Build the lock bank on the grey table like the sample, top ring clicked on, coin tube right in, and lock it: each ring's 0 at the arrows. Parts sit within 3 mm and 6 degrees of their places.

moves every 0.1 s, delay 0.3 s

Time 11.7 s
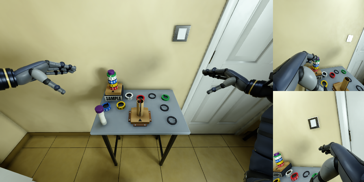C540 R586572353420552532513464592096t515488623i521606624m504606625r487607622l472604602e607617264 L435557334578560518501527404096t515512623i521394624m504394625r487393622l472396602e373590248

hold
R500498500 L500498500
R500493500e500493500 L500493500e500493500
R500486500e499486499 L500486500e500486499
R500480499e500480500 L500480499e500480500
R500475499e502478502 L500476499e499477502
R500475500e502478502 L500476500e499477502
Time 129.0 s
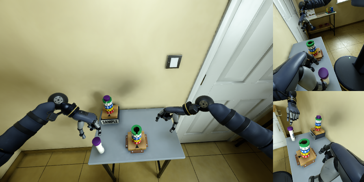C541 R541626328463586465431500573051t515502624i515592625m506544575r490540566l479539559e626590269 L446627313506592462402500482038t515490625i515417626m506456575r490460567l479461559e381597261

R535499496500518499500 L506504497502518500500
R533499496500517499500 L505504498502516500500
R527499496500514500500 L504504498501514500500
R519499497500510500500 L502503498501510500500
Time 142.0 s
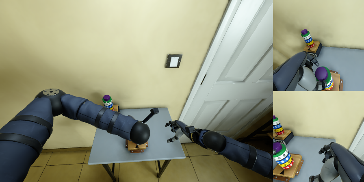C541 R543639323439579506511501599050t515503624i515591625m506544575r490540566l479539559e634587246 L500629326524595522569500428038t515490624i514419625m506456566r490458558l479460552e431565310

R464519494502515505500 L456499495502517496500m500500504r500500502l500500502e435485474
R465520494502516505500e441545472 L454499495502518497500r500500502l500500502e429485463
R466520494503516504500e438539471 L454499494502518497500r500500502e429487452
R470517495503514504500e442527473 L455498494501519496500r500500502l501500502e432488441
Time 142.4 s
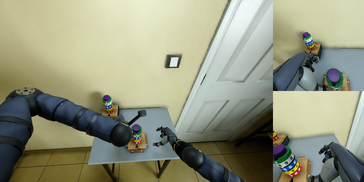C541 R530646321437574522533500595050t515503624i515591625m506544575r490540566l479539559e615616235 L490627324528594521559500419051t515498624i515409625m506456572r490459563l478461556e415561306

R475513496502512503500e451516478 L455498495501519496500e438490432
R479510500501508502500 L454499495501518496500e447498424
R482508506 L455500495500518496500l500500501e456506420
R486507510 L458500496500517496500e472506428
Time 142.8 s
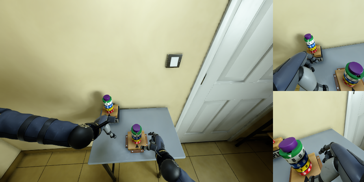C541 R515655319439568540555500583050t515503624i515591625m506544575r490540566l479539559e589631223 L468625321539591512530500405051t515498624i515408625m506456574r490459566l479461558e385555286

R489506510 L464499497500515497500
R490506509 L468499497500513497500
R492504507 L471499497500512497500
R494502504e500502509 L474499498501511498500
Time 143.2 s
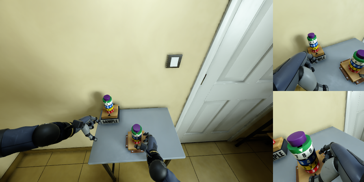C540 R507659322440567544559500580050t515503624i515591625m506544575r490540566l479539559e577635222 L449626319546589501504499400051t515498624i515408625m506456574r490459566l479461560e367555253

R497501502e503501508 L483499499501508498500
Re502500503 L493499499
hold
L501500500
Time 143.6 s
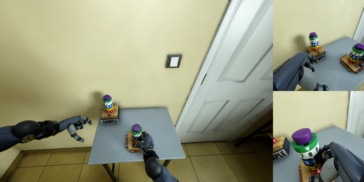C540 R504660325440567544559500580050t515503624i515591625m506544575r490540566l479539559e574636226 L437625317549587494488500401051t515498624i515408625m506456574r490459566l479461560e364555238

Rt500502500
Rt500510500i500491500
Rt500513500i500489500
R500500500t500512500i500489500
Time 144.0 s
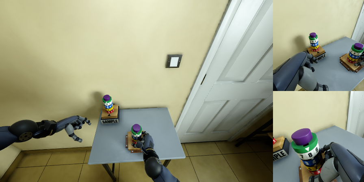C540 R504660325440567544559501580050t515503624i515591625m506544575r490540566l479539559e574636227 L436625317550587493486500401051t515498624i515408625m506456574r490459566l479461560e363555237

Rt500510500i500488500
Rt501501500i501497500m500500499
Rt501505499i501493499m500500497r500500498l500500498
Rt501510499i502490499r500500497l501500497
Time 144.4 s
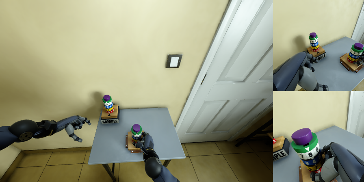C540 R504660325440567544559501580035t515513624i515582626m506544575r490540566l479539559e574636227 L436625317550587493486500401051t515498624i515408625m506456574r490459566l479461560e363555237

Ri501490499m500500497r500500497
R501500501501495500500t501513499i501488499m500500497r500500497l501501497
R502500502501487500500m500500497r500500497
R502500503500483500500m500500497r500500497l500500498
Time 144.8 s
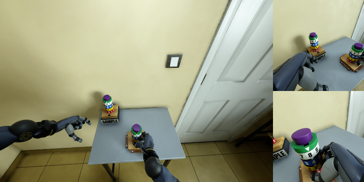C541 R504660325440567544559501580034t515513624i515580625m506544572r490540563l479539557e574636227 L436625317550587493486500401051t515498624i515408625m506456574r490459566l479461560e363555237

R502500503500482500500t500512499m500500497r500500497l500500498
R501500503500481500500e539485532
R501500504500481500500m500500497r500501498l500501498
R501500504500481500500
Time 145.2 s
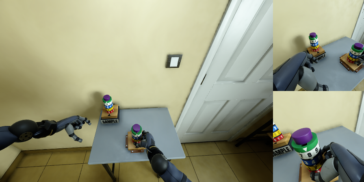C540 R504660325433567532543500590034t516513624i515580625m506544568r490540560l479540554e584635232 L436625317550587493486500401051t515498624i515408625m506456574r490459566l479461560e363555237

R501500504500481500500
R500500504500481500500m500501498r499501499l500501499
R500500504500481500500
R500500503500481500500
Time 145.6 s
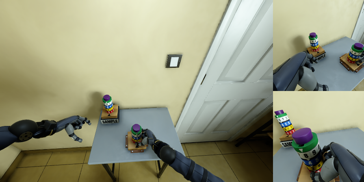C540 R504660326427567511515500599034t516513624i515580625m506544565r491541558l479540552e599627247 L436625317550587493486500401051t515498624i515408625m506456574r490459566l479461560e363555237

R499500503500481500500t499512499r500501499
R499500503499482500500
R498500503499482500500
R498500503500483500500
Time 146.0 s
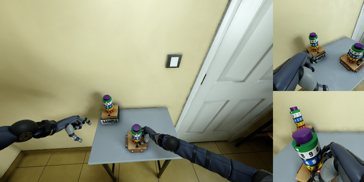C540 R504660327426567490486499599034t516514624i515580625m506545563r490542557l478541551e609615264 L436625317550587493486500401051t515498624i515408625m506456574r490459566l479461560e363555237

R498500502500486500500
R498500502500488500500
R499500503500488499500e473453544
R498501503500485499500
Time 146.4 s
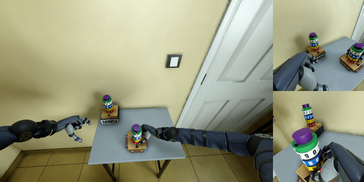C541 R504660327431567472461499592034t515513625i515580625m506545563r490542556l478541551e611595286 L436625317550587493486500401051t515498624i515408625m506456574r490459566l479461560e363555237

R498501502499482499500e458461536
R498500503499481499500e461475526
R497500502500480499500e466488518
R497500501500480500500e472496512
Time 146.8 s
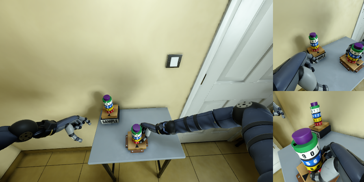C540 R504660328438567459443499582034t515513625i515580625m506545563r490542556l478541551e600575305 L436624317550587493486500401051t515498624i515408625m506456574r490459566l479461560e363555237

R497501501499481500500e476502508
R496501501499481499500e478507506
R496501501500481499500e478509505
R496500501500482500500e480511503
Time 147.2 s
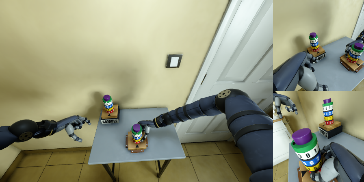C540 R504660329453567442422499562034t515513625i515580626m506545563r490542556l478541551e586568314 L436625317550587493486500401051t515498624i515408625m506456574r490459566l479461560e363555237

R496500501500482500500e480516502
R496500501500481500500e478518501
R496500500500481500500e477519500
R495500500500482500500e475520499 L500500500
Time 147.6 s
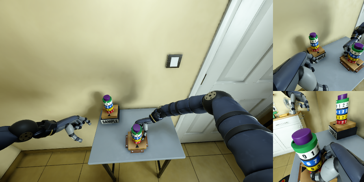C540 R503660329472567432407500538034t515513625i515580626m506545563r490542556l478541551e576571316 L436625317550587493486500401051t515498624i515408625m506456574r490459566l479461560e363555237

R497501500500487500500e482517497
R500501499500500500500
R502500500500511500500e525500497
R504500499500514500500
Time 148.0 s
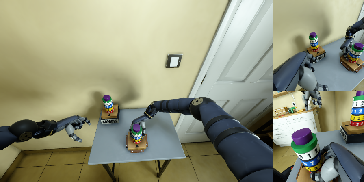C541 R502660329492567426401500511034t515513625i515580626m506545563r490542556l478541551e566579315 L436625317550587493486500401051t515498624i515408625m506456574r490459566l479461560e363555236

R503500499500512501500
R501500500500507501500
R500500500500502500500
hold
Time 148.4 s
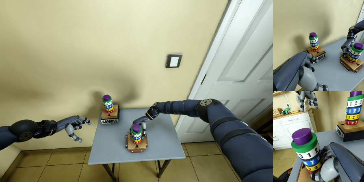C540 R502660329482567428403500524034t515513625i515580626m506545563r490542556l478541551e573580314 L436625317550587493486500401051t515498624i515408625m506456574r490459566l479461560e363555237

hold
Rt500508499i500493499
Rt500501500i500499500
Rt500499500i500501500
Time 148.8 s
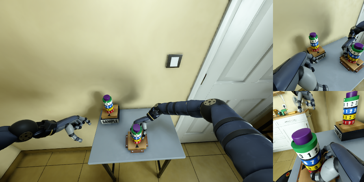C540 R502660329479567429404500528034t515513625i515580626m506545563r490542556l478541551e576580314 L436625317550587493486500401051t515498624i515408625m506456574r490459566l479461560e363555237

Rt500497500i500502500
Rt500497500i500503500
Rt500494500i500506500m500500502r500499501l500499501
Rt500494500i500506500m500499506r500497503l501498503
R500500500t500496500r500499506l500498505
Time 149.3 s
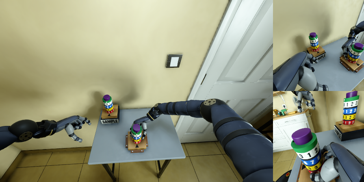C541 R502660329479567429404500528037t515511625i515582626m506545563r490542556l478541551e576580314 L436625317550587493486500401051t515498624i515408625m506456574r490459566l479461560e363555237

Rm500500506r500499505
Rm500500506
R500497500500498500500r500500502l501500502
R499491500500494500500r500500502
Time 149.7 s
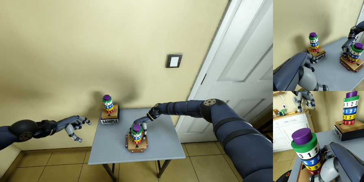C540 R502660329479567429404500528047t515505625i515588626m506544568r490540561l478539555e576580314 L436625317550587493486500401051t515498624i515408625m506456574r490459566l479461560e363555237

R498486500500490500500r500500502l501500502
R497485500500489500500r500500502l500500502
R498487500500491500500r500500502
R499492500500495500500
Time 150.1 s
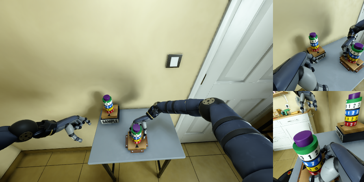C540 R502657329484567428402500522047t515504625i515589625m506544574r490540564l479539558e575579314 L436625317550587493486500401051t515498624i515408625m506456574r490459566l479461560e363555237

hold
hold
hold
Rt500505500i500494500
